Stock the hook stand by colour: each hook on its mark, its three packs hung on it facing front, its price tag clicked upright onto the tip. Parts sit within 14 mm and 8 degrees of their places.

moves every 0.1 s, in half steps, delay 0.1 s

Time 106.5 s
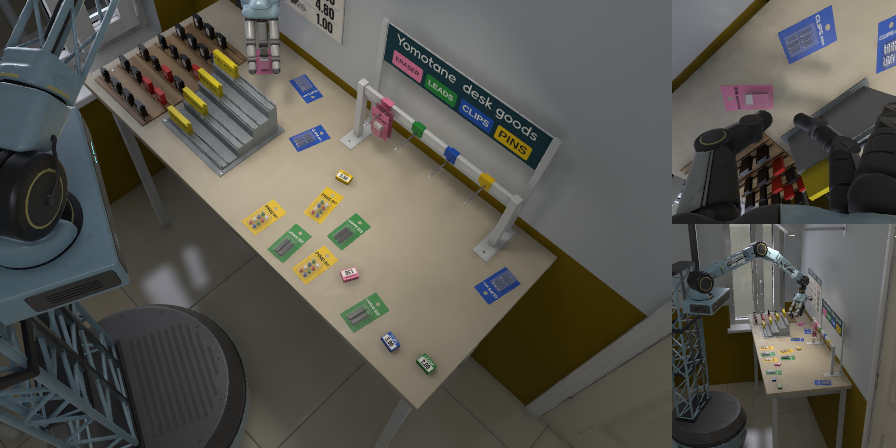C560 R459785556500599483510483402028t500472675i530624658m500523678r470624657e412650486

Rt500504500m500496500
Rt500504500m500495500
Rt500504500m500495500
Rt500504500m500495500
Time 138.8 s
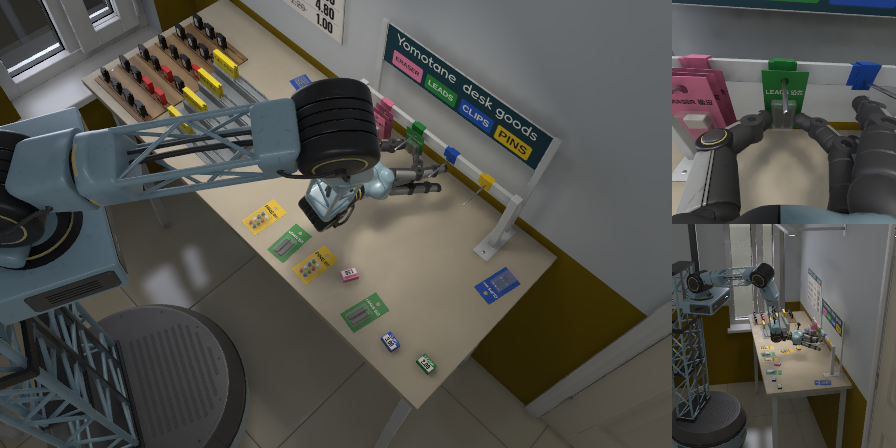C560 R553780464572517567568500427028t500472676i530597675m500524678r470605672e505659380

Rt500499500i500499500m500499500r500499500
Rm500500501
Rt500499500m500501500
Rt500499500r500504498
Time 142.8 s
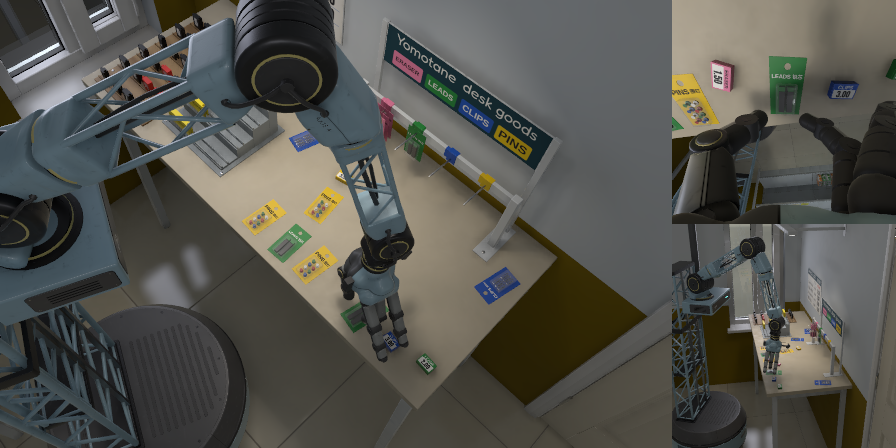C560 R524797374489599490555497416043t500465676i530621661m500531678r470625656e490621379

R501500496
Ri500503497
hold
Ri500503497
Ri500506495
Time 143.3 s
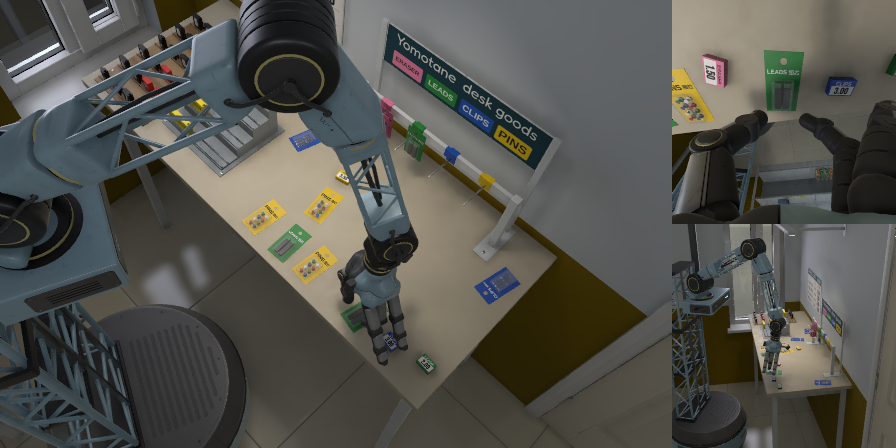C560 R524797372486598487555497417043t500465676i530618662m500531678r470625656e490622380

hold
hold
R502516504
R505530506
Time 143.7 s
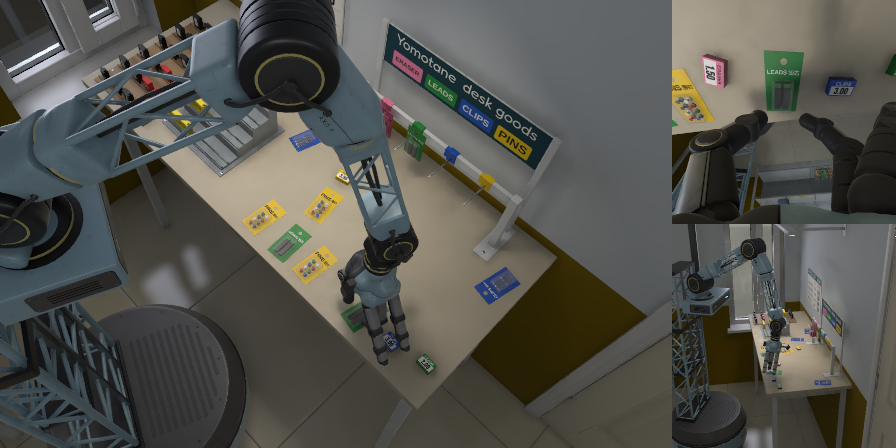C560 R524797372486598487555497417043t500465676i530624658m500531678r470625656e490622381

R505540506
R505538503t500501500
R500530503t500504499i500499500m500495499r500498502
R499522502t500502500i500500499m500499500r500499500
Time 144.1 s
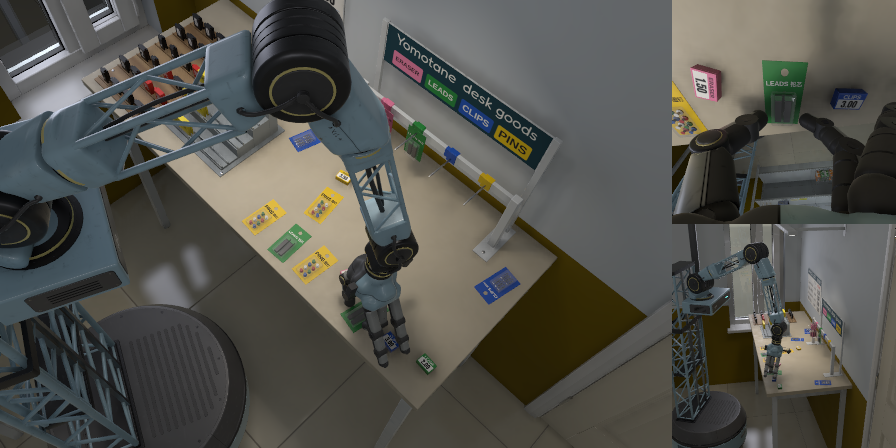C560 R525805373486598487555497417043t500466676i530624657m500531678r470625657e494628382

R500512500i500501499
hold
Rr500505496
Rr500505496
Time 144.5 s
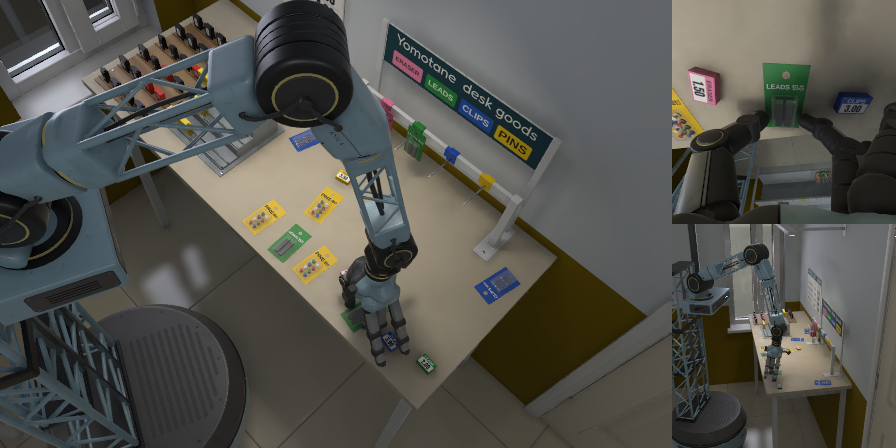C560 R525806373486598487556498417039t500468676i530625656m500530678r470620661e495630381

Rt500501500m500499500
R500504500t500504500m500495500
R500500500
Rt500504500m500495500
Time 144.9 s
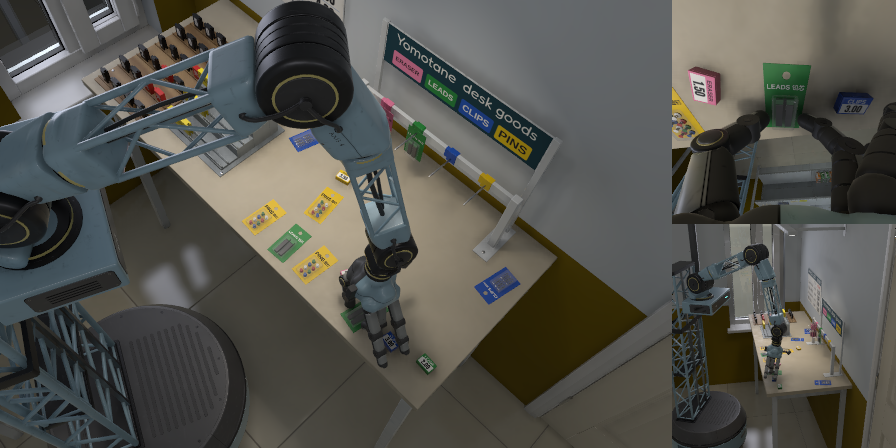C560 R525806373486598488556498417036t500469676i530625657m500528678r470625657e495630381

R500500497t500504500m500495500
Rt500504500m500499500
Rt500502500i500499501m500497499r500499500
R500496500t500504498i500496504m500492497r500497503
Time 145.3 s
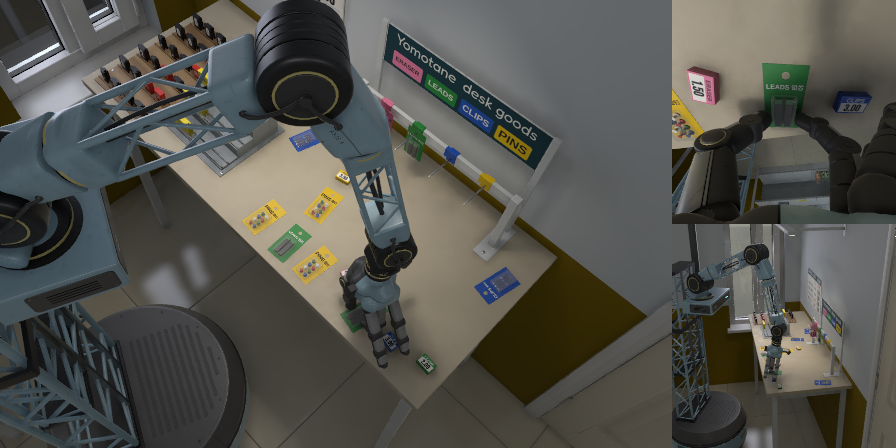C560 R525806373486598487555497417031t500471676i530625657m500525678r470625657e494630382

R500480503t500507498i500493506m500487496r500493506
R501462508501500496500i500492507r500492506
R503452527502502487500t500508498i500490508r500491507
R504454544506502477500i500492506r500492506
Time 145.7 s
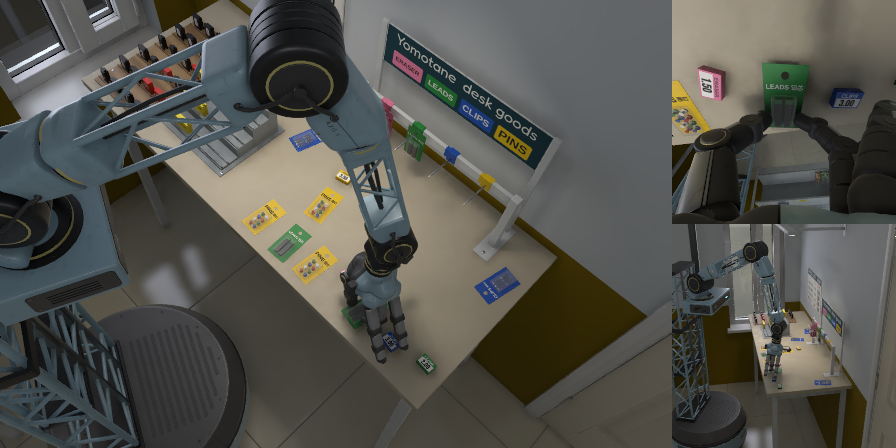C560 R525801374488598487555496417029t500472676i530617664m500523678r470615665e493626382

R506460568510502468500i500493505m500489497r500496503
R508466583513500460500
R509468596518498454500
R507468605524494451500i500497502m500488496r500499500
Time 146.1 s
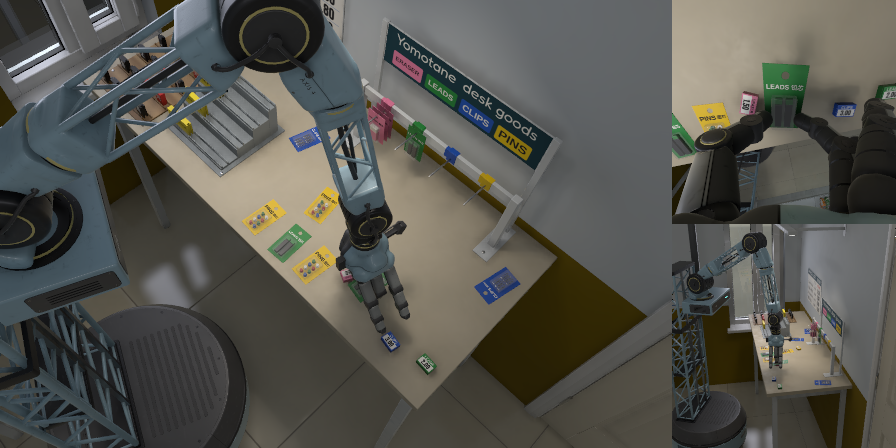C560 R527793388512599494553489416028t500472676i530609669m500524678r470608670e485615390

R506470607530492450500e482482519
R503474604535488454500e499498502
R501478603538486456500r500496502e520516475
R498480601541484455500r500494503e539538451
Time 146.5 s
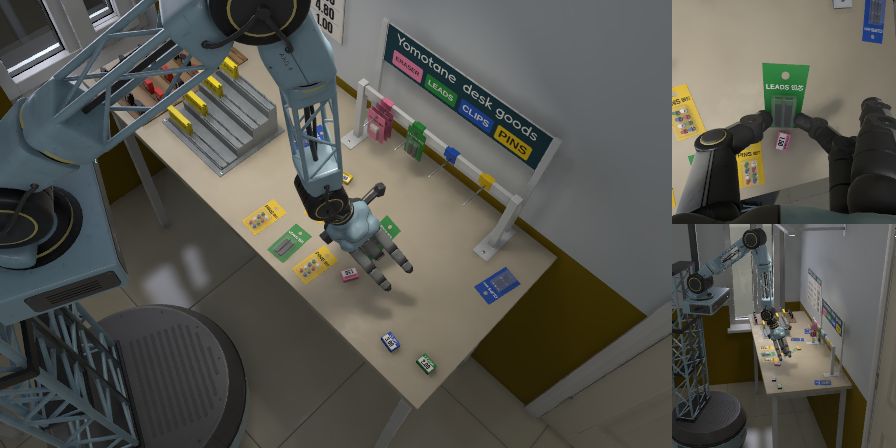C560 R529787410543589516555488417028t500472676i530607671m500524678r470607671e480611397

R498482594542484456500e552558443
R496486590544484458500r500494503
R496488590546484459500r500494503
R493492588547484457500
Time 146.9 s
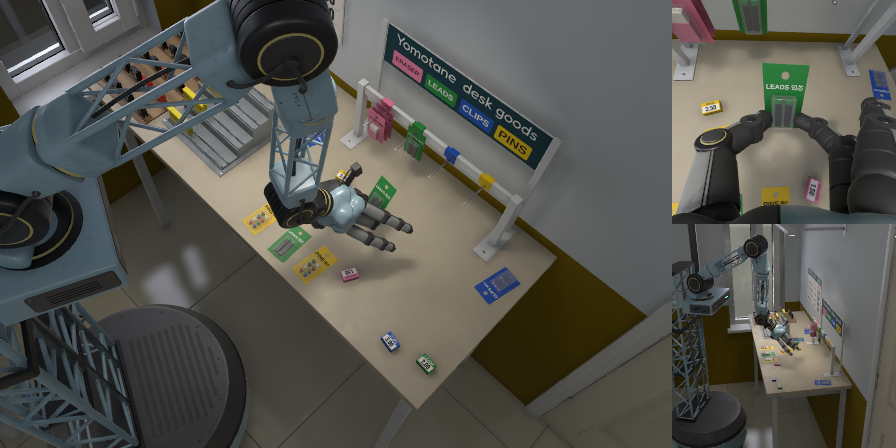C560 R529783430563565543561494421028t500472676i530607671m500524678r470600674e488620389

R491494579546486459500
R490496571542490464500r500497501e554628496
R490496559534492468500
R491498548529492472500
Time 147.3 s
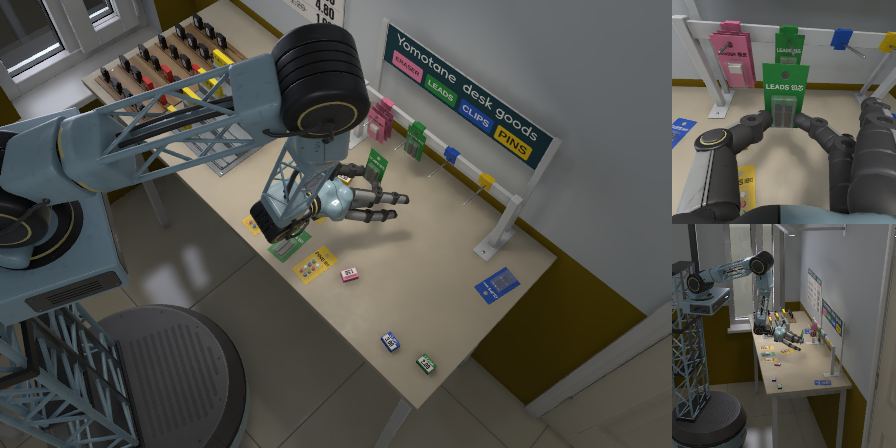C560 R528781446571533562566498425028t500472676i530607671m500524678r470595676e499643387

R493500534523494477500
R496502524519496484500
R497502515511498491500
hold
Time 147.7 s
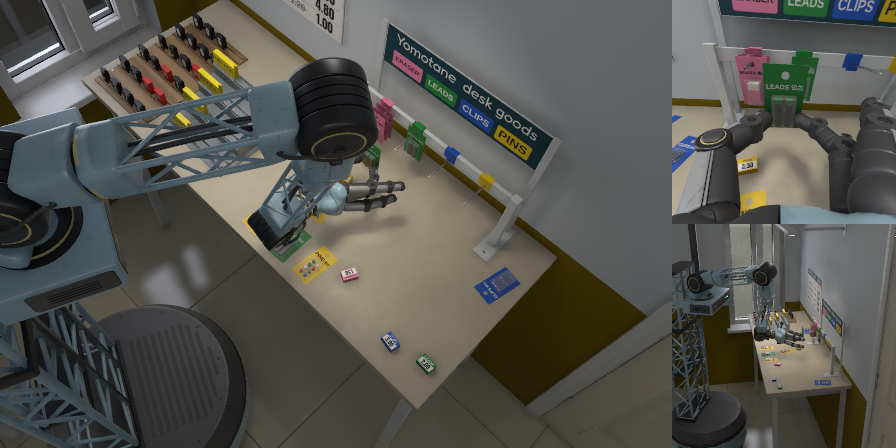C560 R526780453572514568569499427028t500472676i530607671m500524678r470594676e504658388

R500500500
R500500500501500498500
hold
hold
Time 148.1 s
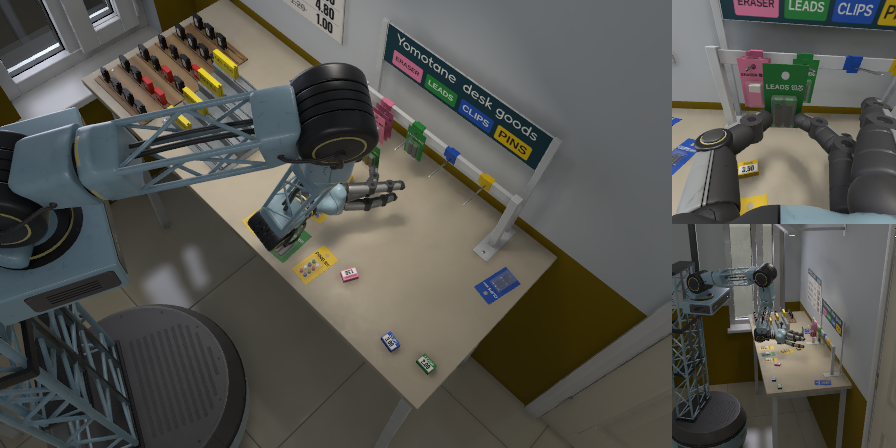C560 R526780454572512568569499427028t500472676i530607671m500524678r470594676e505660388

hold
R502500497
R517500493
R532500486
R543500484501500498500
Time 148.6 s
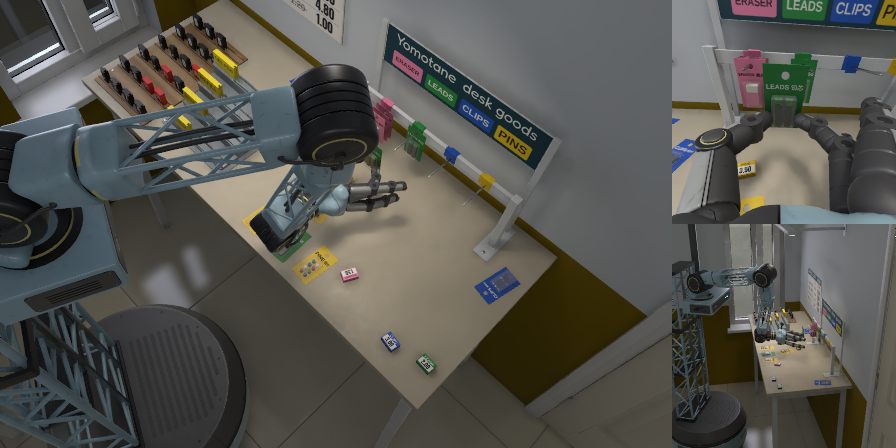C560 R529780453572512568569499427028t500472676i530607671m500524678r470594676e505661388

R546500483
R540500491
R533500498
R524502507e499498509
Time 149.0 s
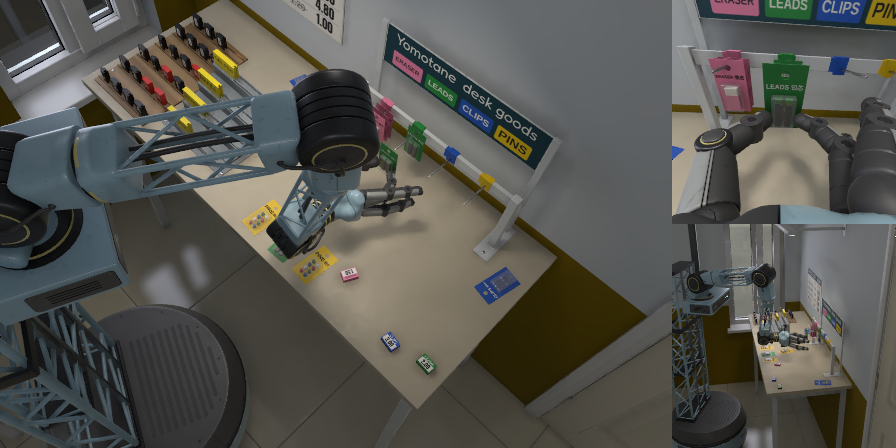C560 R537780450572511568569499428028t500472676i530607671m500524678r470594676e505660384

R521502515
R524502524
R528502529
R533502533
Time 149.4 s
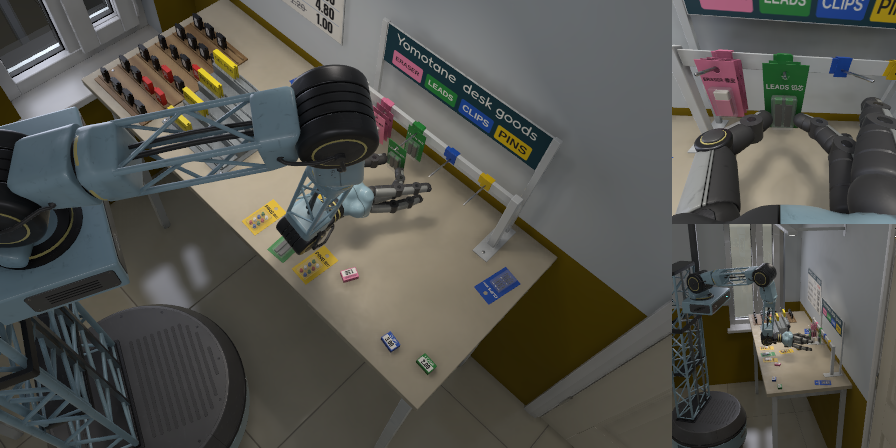C560 R542780453572511568569499427028t500472676i530607671m500524678r470594676e505659386

R532502534
R527504528
R519506518
R510504510
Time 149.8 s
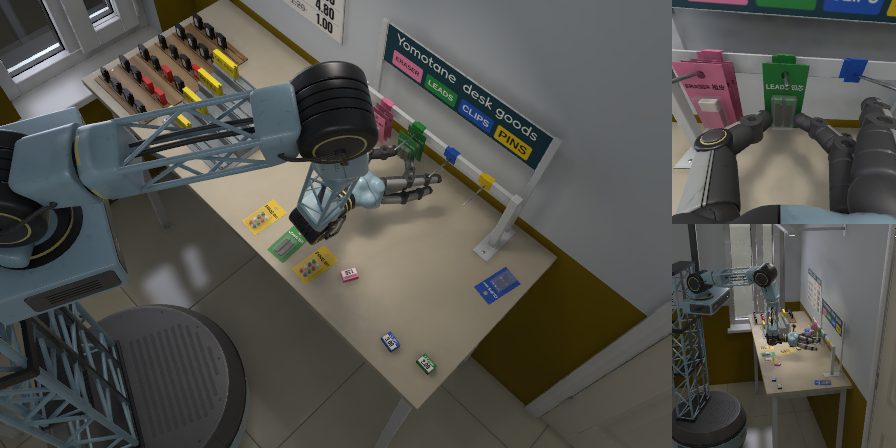C560 R548781460572511568569499427028t500472676i530607671m500524678r470594676e504660389

hold
R500498500
hold
Rt500506498m500491497
Rt500502499m500497499
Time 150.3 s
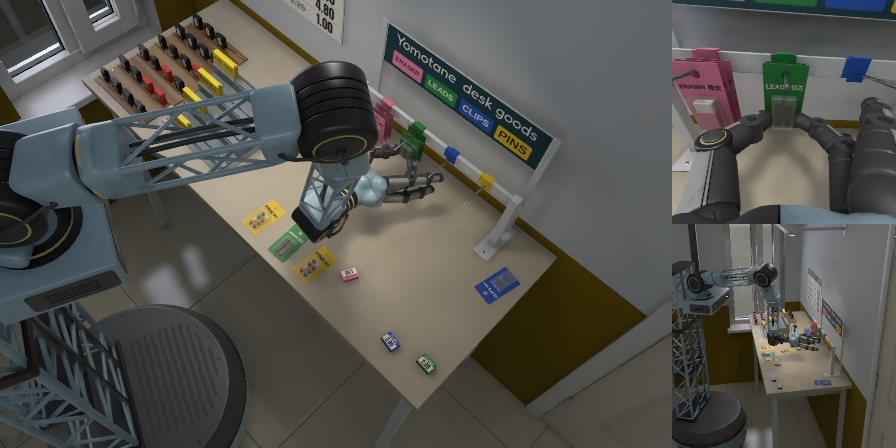C560 R549782461572511568569499427029t500472676i530607671m500524678r470594676e504661389

Rt500499500m500501500
hold
Rt500499500m500501500
Rt500499500
Rt500497500m500503500
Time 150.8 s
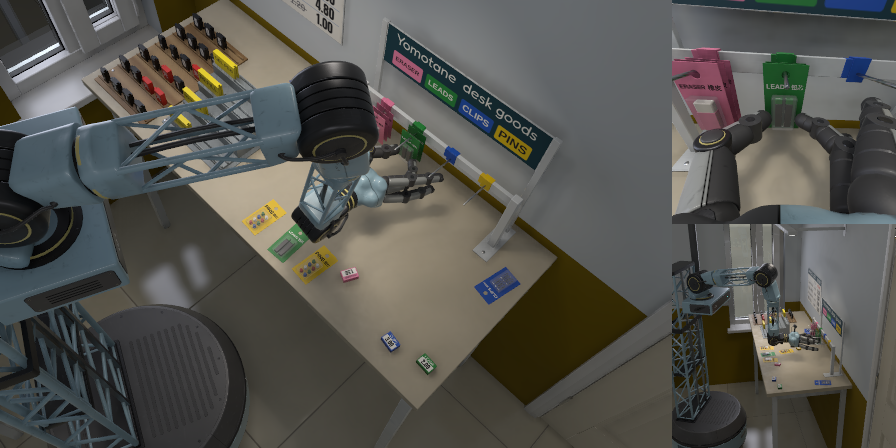C560 R549782461572511568569499427032t500471676i530607671m500526678r470594676e504661389

Rt500496500
Rt500497500i500501499r500502499
Rt500499500i500509493m500502500r500515492
R498500499i500513490m500503500r500520489
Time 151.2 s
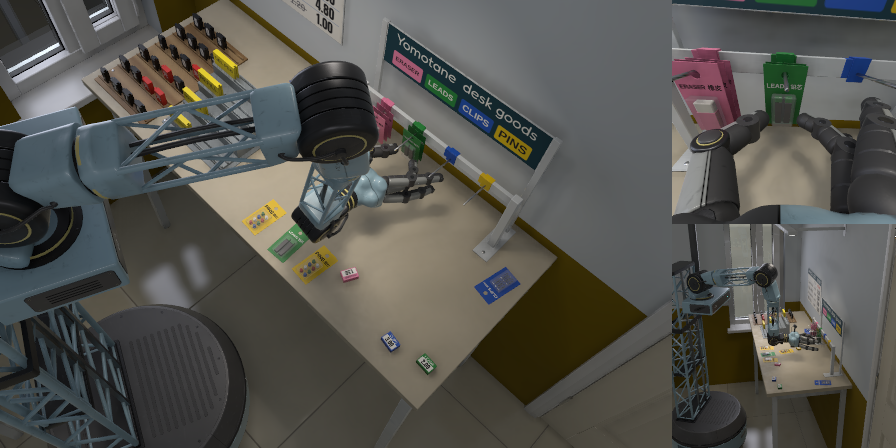C560 R549782461572511568569499427037t500468676i530607671m500528678r470594676e504661389

R488500489t500497500i500512491m500506500r500522486
R479500478i500511492m500505500r500517488
R475500473t500497500i500507494r500511491
R477500477t500498500r500507494
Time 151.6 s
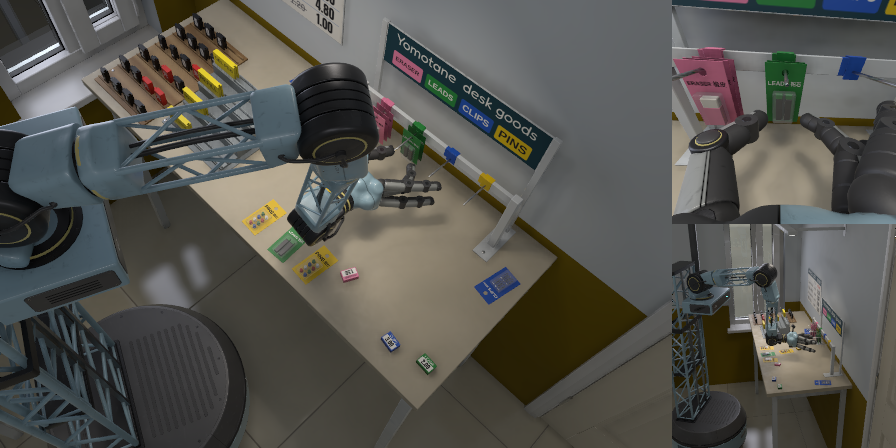C560 R547782458572511568569499427045t500465676i530622660m500533678r470619661e505661388

R486500485i500502498
Ri500505496r500502498
hold
Ri500503497
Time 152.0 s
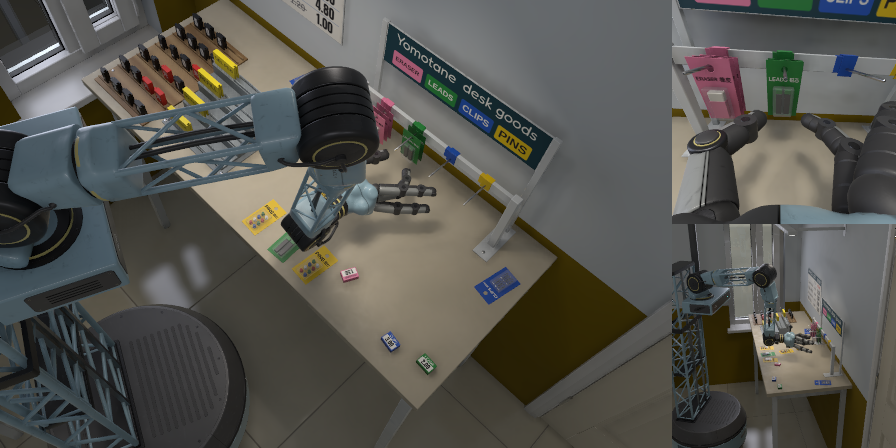C560 R544782456572511568569499427047t500464676i530623658m500534678r470624657e505661387

R497500500t500502500m500498500r500501500
R486502493495502504500i500499501m500496499r500500501e495486511
R471506482489504509500t500501500m500498500r500500501e493472507
R453508472483506517500t500502499m500496499e488454506
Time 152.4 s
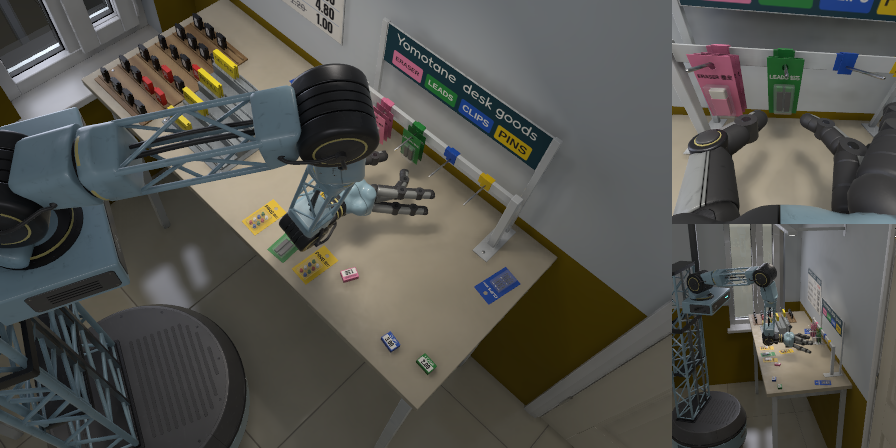C560 R542782455573514567568499427043t500465676i530625657m500532678r470625657e505660387

R439510462477508523500t500501500m500501500
R423514454469508530500r500501499
R409518449463508535500i500500499
R397522441460506540500t500499500
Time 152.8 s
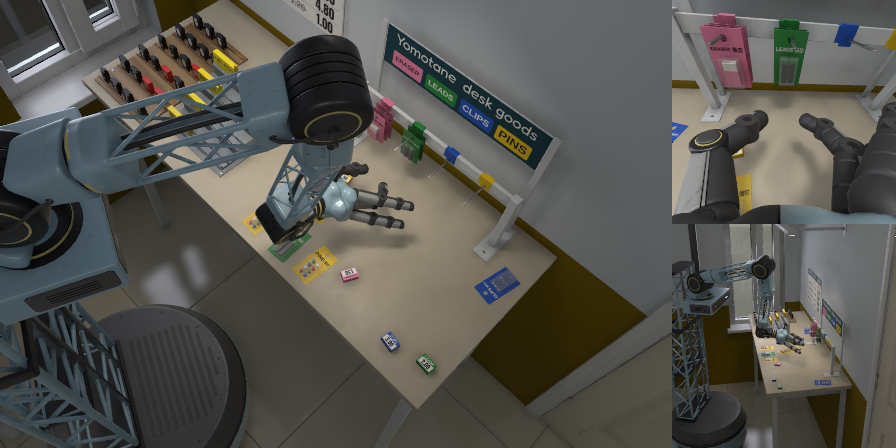C560 R529785446572537559565497424042t500466676i530624658m500532678r470624657e501649389

R392524435456504545500i500501499e451400532
R390524431455500547500e447402531
R390524431458496546500e448412529
R393524433460492543500
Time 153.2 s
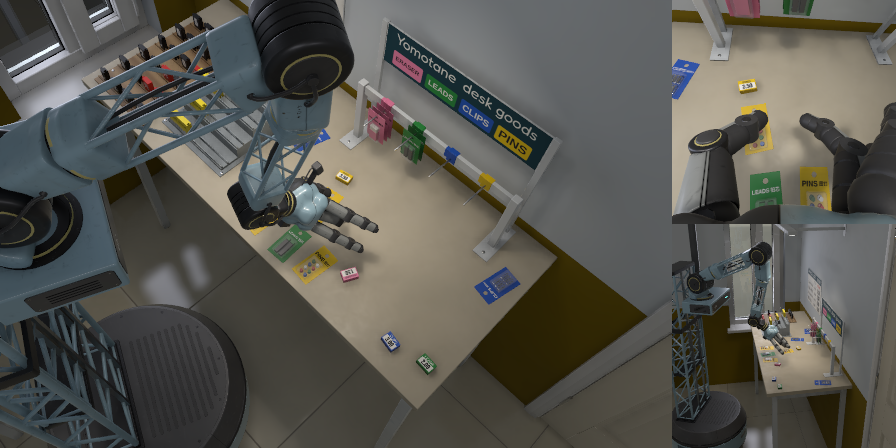C560 R510790434559567544564495423043t500466676i530625656m500532678r470625657e493631393

R399522435464488541500
R412518444468488536500
R427516451474488531500
R446512465480490522500
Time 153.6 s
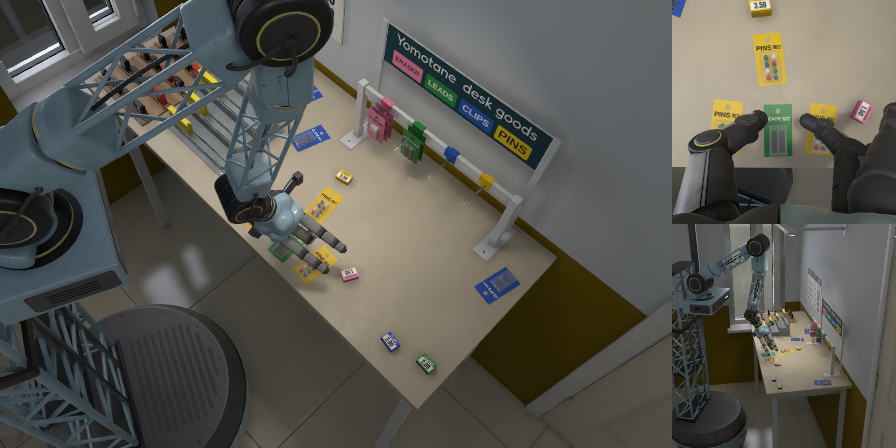C560 R487796420533590527571495430044t500465676i530625657m500532678r470625657e486620397

R461508475487494515500
R480504486492496509500
R493502495
hold
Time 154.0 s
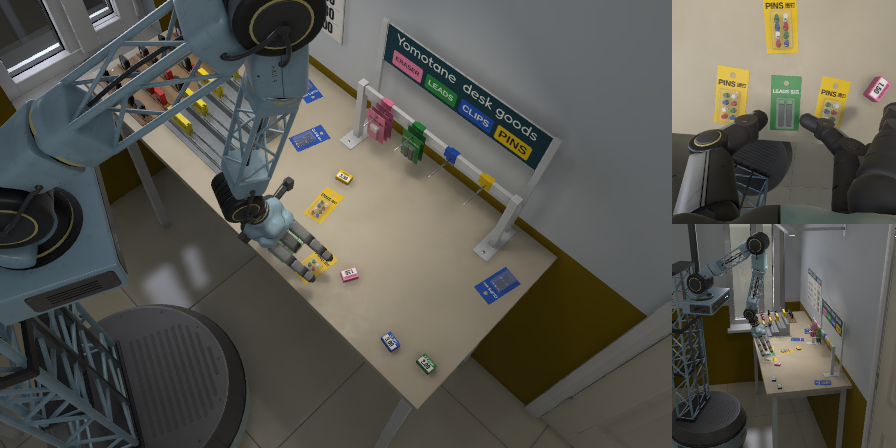C560 R479797415524595521574496433044t500465676i530625657m500532678r470625657e484618399

hold
hold
R506514499
R510530500
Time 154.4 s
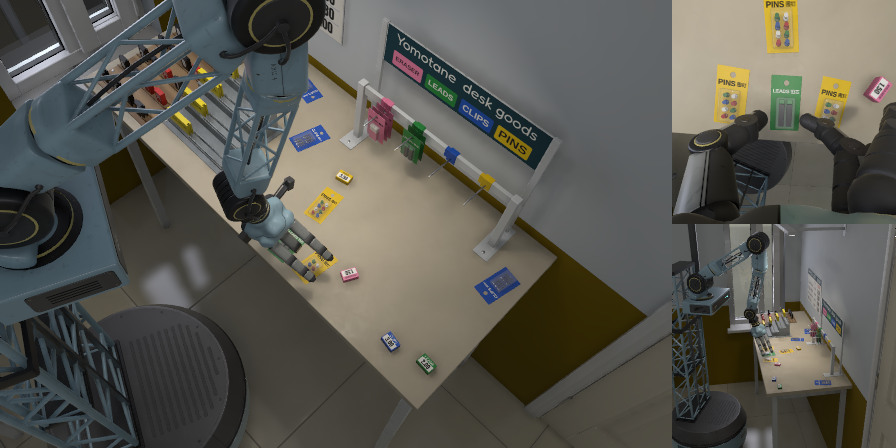C560 R480797415523595521574496433044t500465676i530625657m500532678r470625657e484617400

R510540500
R506538499t500501500m500499500
R501530498i500499501m500498500r500499501
R498522499t500505499i500495504m500493499r500496503
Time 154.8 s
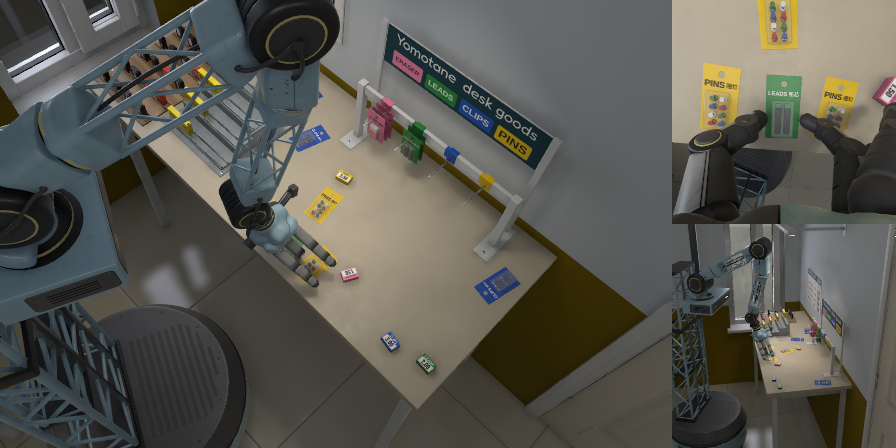C560 R481805415523595521574496433043t500466676i530625657m500532678r470625657e488625400

R500512500t500499500i500500501m500501500r500499500
Rt500503500i500499501m500497500r500499501
Rt500500501i500503498m500502501r500503498
hold
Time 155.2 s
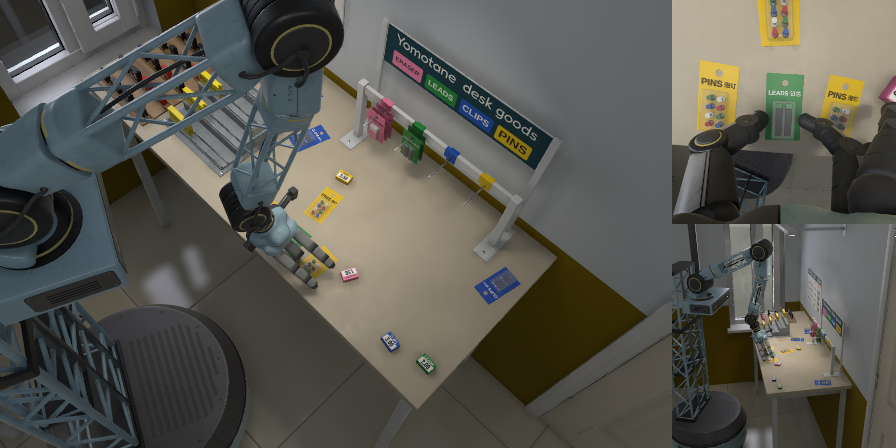C560 R481806415523595521574497433039t500467675i530623658m500530677r470623658e490628400

Rm500500501
R501502498t500503501m500496500
R501500498t500504501m500495500e496500512
Rm500494500e496500512
R502500501t500505500m500495500
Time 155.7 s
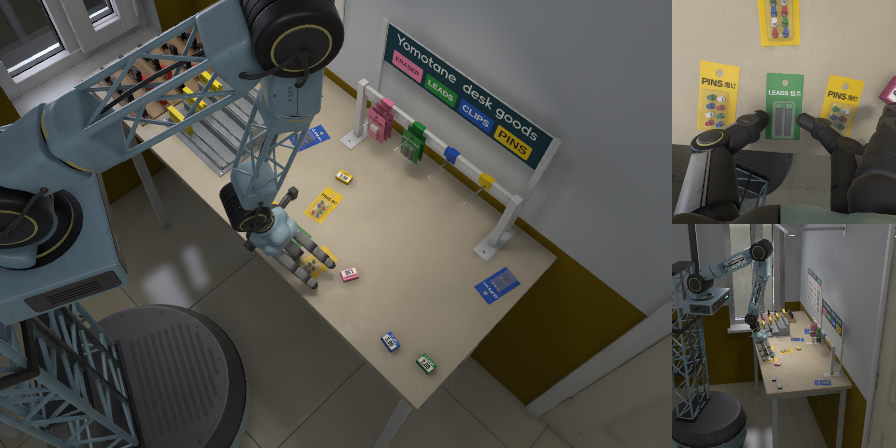C560 R481806415523595521574497433036t500468676i530625657m500527678r470624658e490627400

Rt500506500m500495500
Rt500502499m500498499
R500498500t500504499i500499501m500493498r500499501
R504480501501500498500t500507498i500495505m500488496r500495504
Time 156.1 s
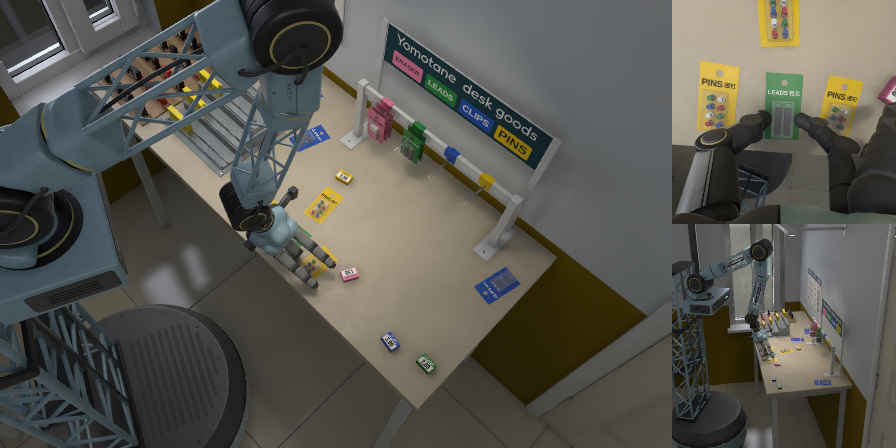C560 R481806415523595521574497433030t500471676i530625657m500524679r470624658e489627401

R508462506t500508497i500492507m500486495r500491507
R529452518506502495500i500492507r500491507
R554456535511504491500t500510497i500492506r500492506e483462479
R583464553517508485500i500491507r500492505e494478474
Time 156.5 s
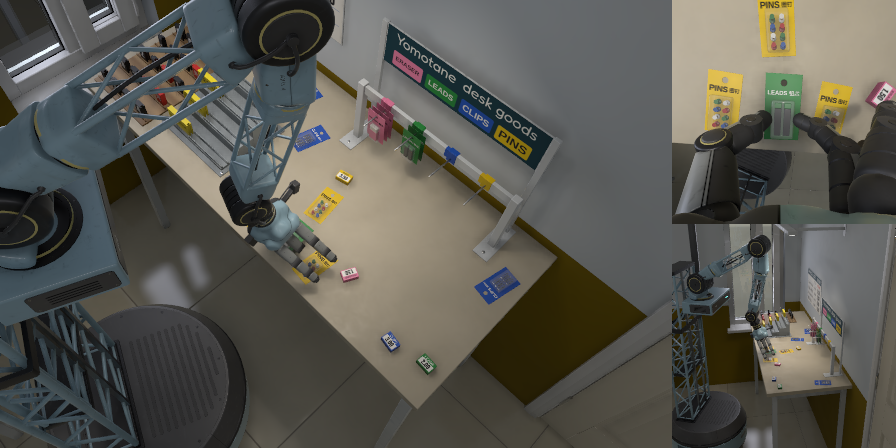C560 R483801416524595522574497433028t500471676i530620662m500523678r470618663e486621398

R596470565523508482500r500492505e505496472
R600472567528510473500t500509498i500492505m500487496r500492505
R596472565532512464500i500496502r500492505
R585476557537512457500i500498501r500492505
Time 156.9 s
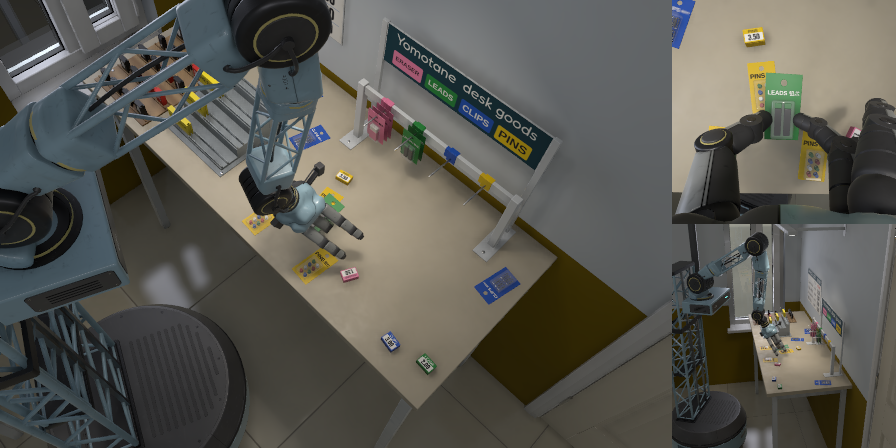C560 R502793429538586534569498428028t500472676i530609669m500523678r470607670e486619394

R572480550540510453500i500496502r500492504
R557484537540508453500i500494504e558608480
R548488529539506451500e556622486
R541490521540504450500i500496502r500497501e555636484
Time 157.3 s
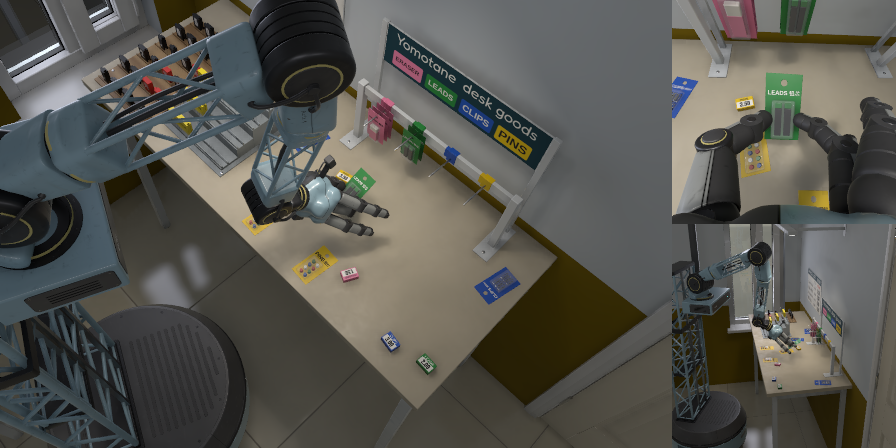C560 R518788440563561549563496423028t500472676i530604672m500523678r470598675e495633390

R537494516541500451500i500499500
R533496508540496453500
R529498503538492456500i500499500
R526500501535490464500i500497501
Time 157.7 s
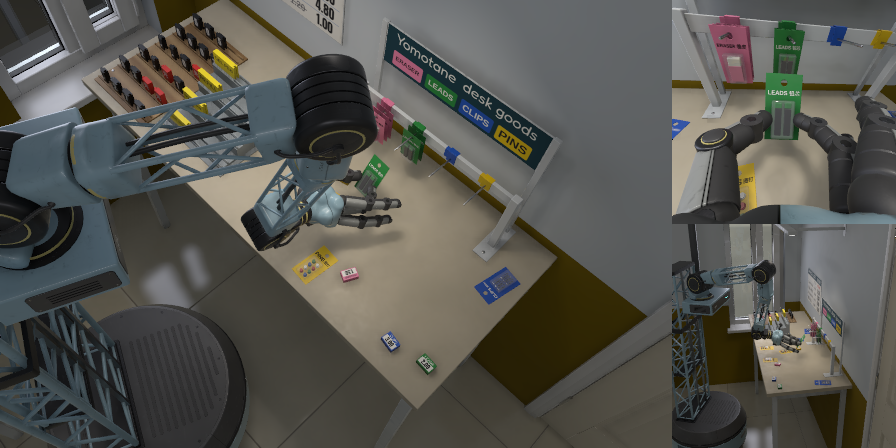C560 R526786444576528559562496422028t500472676i530600674m500523678r470595676e504658386

R523502499529488472500
R517502497522490479500i500496502
R512502496517492485500e505554482
R508500499511494491500e504534476
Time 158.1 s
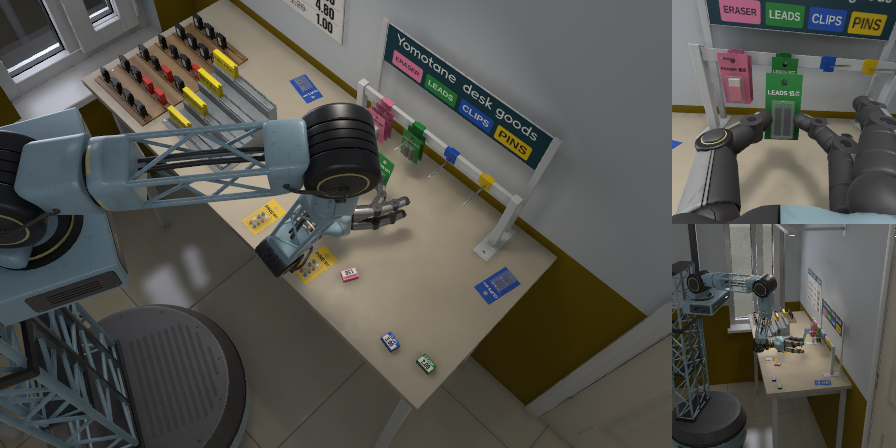C560 R532784445574495567567498426028t500472676i530597675m500523678r470595676e507676383

R504500498
R498500499501500498500
hold
hold
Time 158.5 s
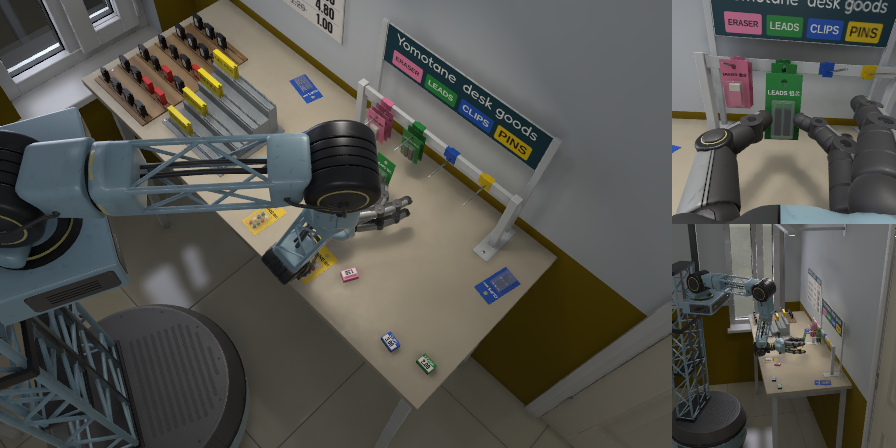C560 R533785444572489569569499428028t500472676i530595676m500523678r470595676e508680380

hold
R507484507501502498500e502492477
R515470517502504497500e501494460
R519470518503504495500
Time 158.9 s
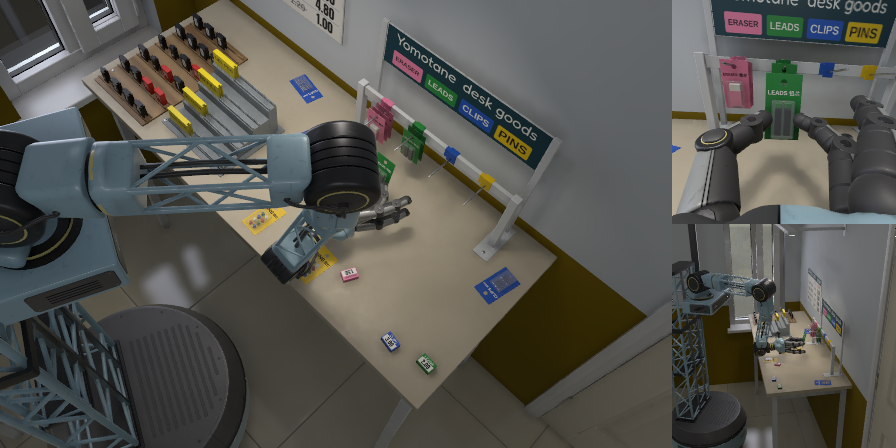C560 R533784445572489569569499427028t500472676i530595676m500523678r470595676e508680379

R519482518
R518492523
R521498522
R524500524
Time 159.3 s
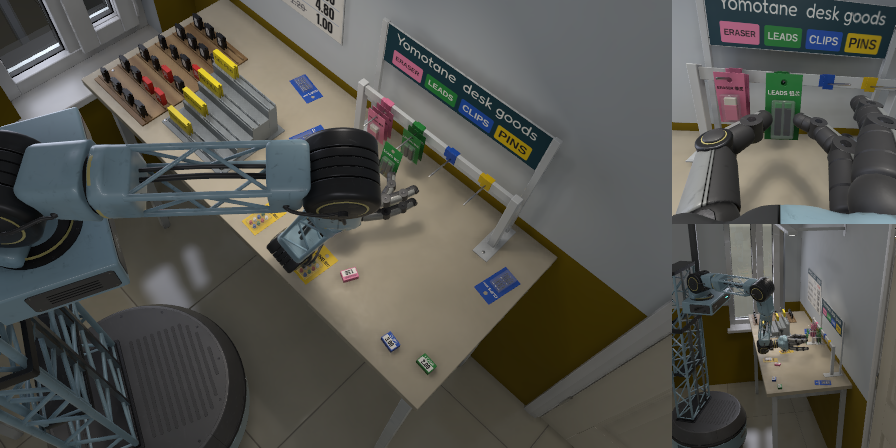C560 R537779449573486567567498426028t500472676i530595676m500523678r470595676e508678376

R528502529
R528504529
R522506520
R513502509
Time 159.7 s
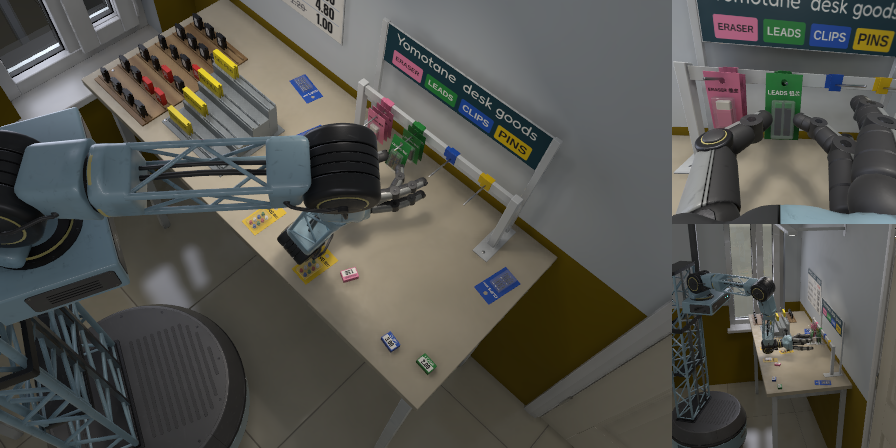C560 R542780455573486567567498426028t500472676i530595676m500523678r470595676e508679378

hold
hold
hold
Rt500506498i500499500m500490497
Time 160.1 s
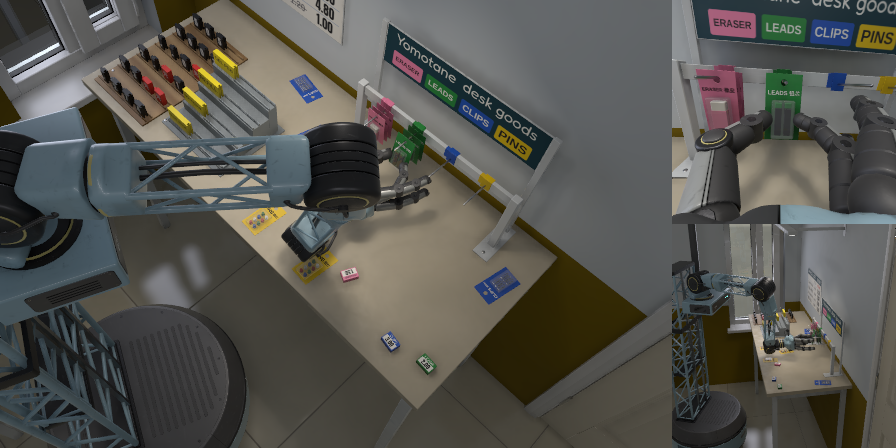C560 R544780456573486567567498426028t500472676i530595677m500523678r470595676e508679379

Rt500502499i500499500m500496499
Rt500499500i500501500m500501500
Ri500501500
Rt500499500m500501500
Rt500499500m500501500
Rt500497500m500503500
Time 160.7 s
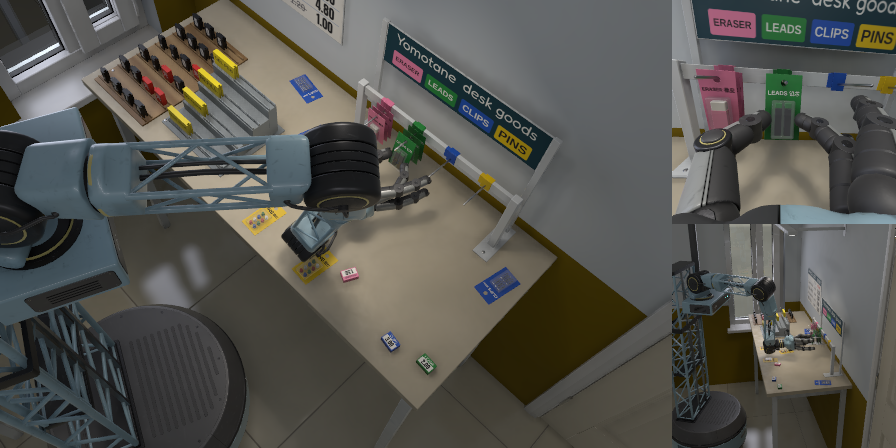C560 R544780456573486567567498426031t500470676i530596676m500525678r470595676e508679379

Rt500495500m500504500
Rt500497500i500505497m500504500r500505497
Rt500499500i500516491r500516491
R498500499i500517490r500517491
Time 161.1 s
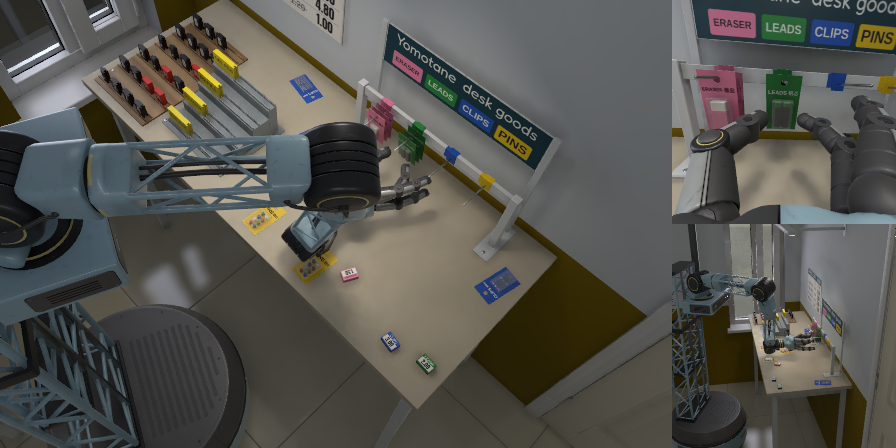C560 R544780456573486567567498426038t500467676i530596676m500528679r470596676e508679379

R488500489t500497500i500516490m500505500r500521487
R478500480i500514489r500516489
R474500475i500512490r500511491
R478500475i500509493r500506495
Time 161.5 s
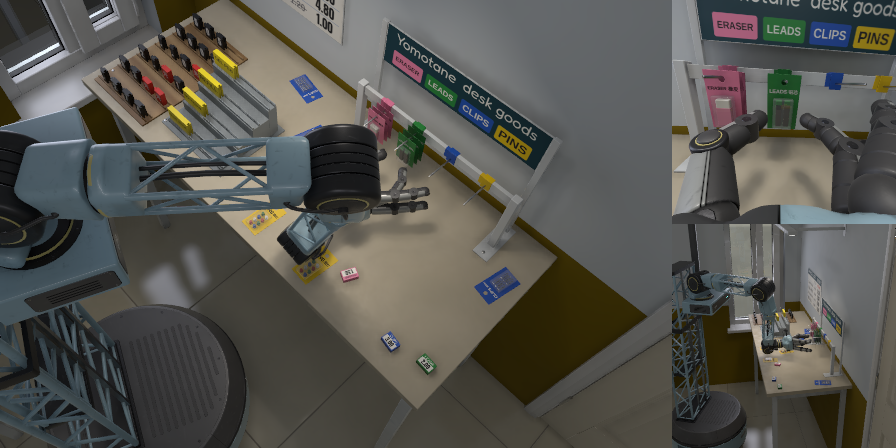C560 R541780453573486567567498426045t500465676i530617663m500533679r470620661e508679378

R486500485i500505496r500502498
Rr500505496
Rr500504497
Ri500503498
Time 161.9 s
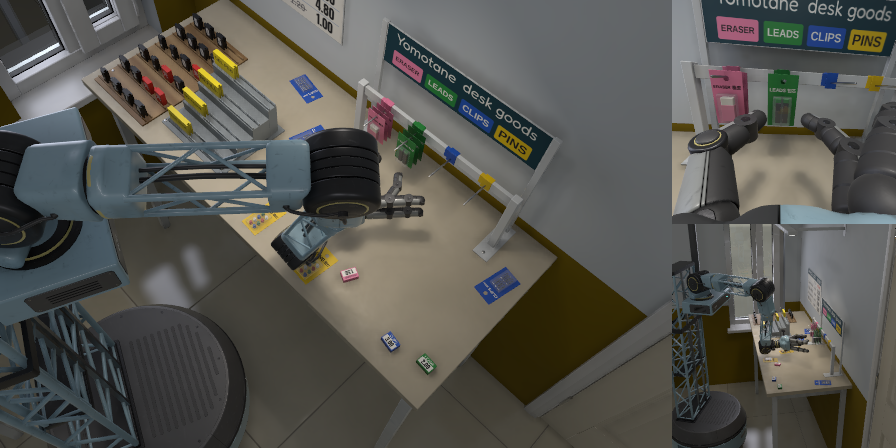C560 R539780451573486567567498426047t500464676i530622659m500534679r470623658e508679376

hold
Rt500501500i500503497m500498500
R497500500499500504500t500502500
R493498500495496511500
